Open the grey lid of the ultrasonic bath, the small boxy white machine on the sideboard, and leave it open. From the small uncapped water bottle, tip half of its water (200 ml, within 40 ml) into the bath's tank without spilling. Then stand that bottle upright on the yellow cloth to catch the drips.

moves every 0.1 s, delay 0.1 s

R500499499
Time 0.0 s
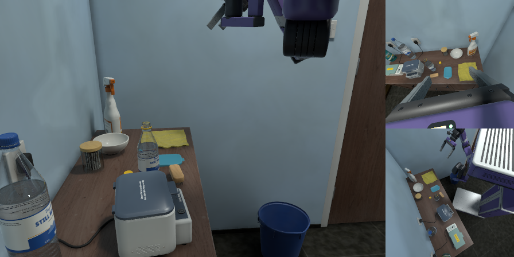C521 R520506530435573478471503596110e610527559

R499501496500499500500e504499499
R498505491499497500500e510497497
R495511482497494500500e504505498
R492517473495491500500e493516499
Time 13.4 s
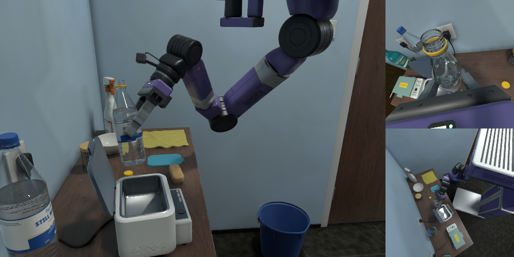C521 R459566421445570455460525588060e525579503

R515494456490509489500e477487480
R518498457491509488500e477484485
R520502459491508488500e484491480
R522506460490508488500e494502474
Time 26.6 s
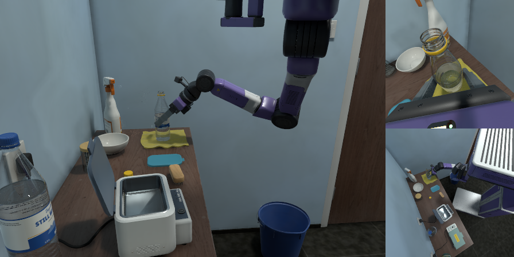C521 R465602549429568519526500597085e592586527

R502498500
R504495499
R509490497
R516483495
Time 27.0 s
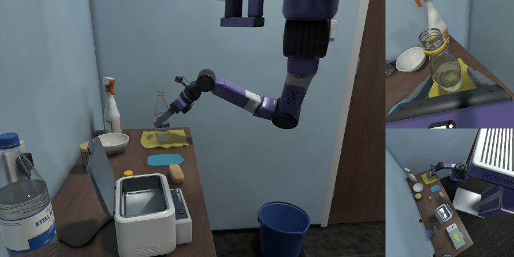C521 R466602549429568519526500597100e593586527

R523477494500500500503
R527472493
R528469492500500500508
R528468492
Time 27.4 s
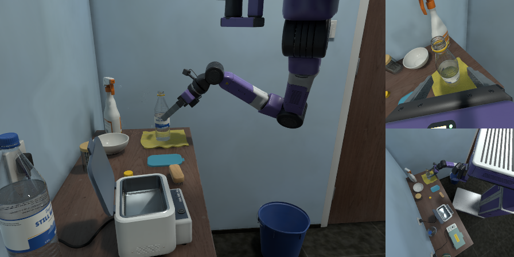C521 R475593546429568519526500597100e599585527

R527469493500500500510
R520475494
R513483496
R506492498
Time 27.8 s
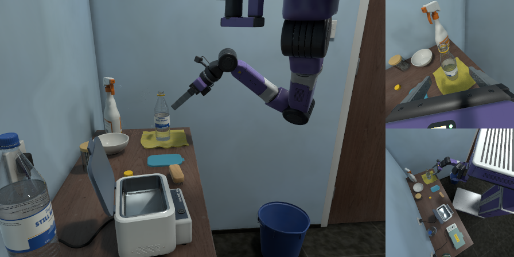C521 R486580544429567519526500597110e605582529

R502497500
hold
hold
hold
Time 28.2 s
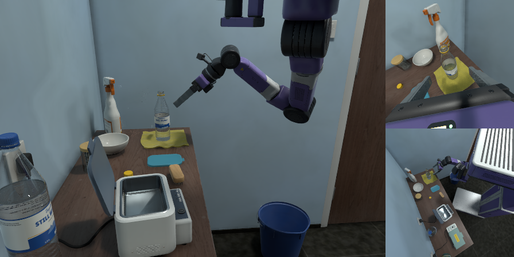C521 R487578543429568519526500597110e606581530

hold
R500499499
hold
hold
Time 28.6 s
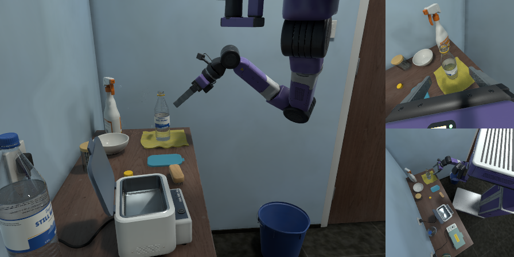C521 R487578543429568519526500597110e606581530

R500499499
hold
hold
hold
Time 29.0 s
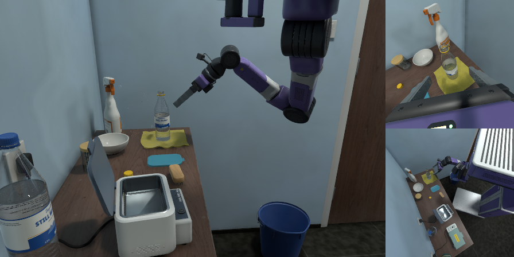C521 R487578543429568519526500597110e605581530

hold
hold
hold
hold
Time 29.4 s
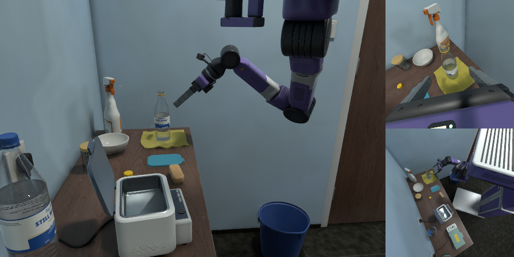C521 R487578543429568519526500597110e605581530

hold
hold
hold
hold
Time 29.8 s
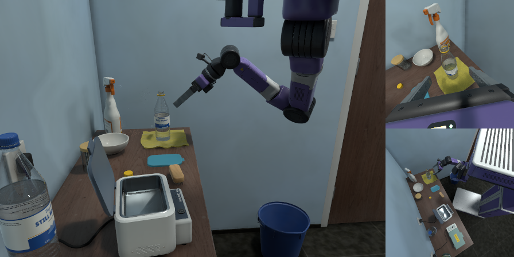C521 R487578543429568519526500597110e605581530

hold
hold
hold
hold
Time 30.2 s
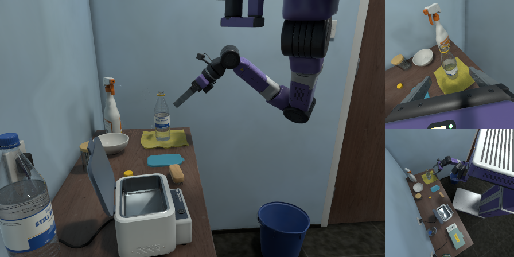C521 R487578543429568519526500597110e605581530

done
